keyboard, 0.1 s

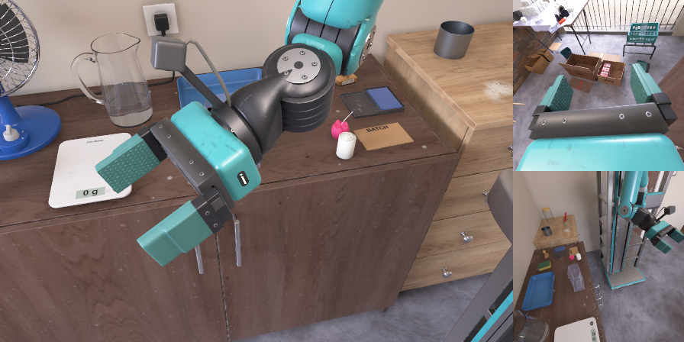R -108 277 243, -79 29 -54, -56 2 83, 94. Camera 657, 0 69 72, 100 1 0

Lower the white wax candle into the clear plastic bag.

-
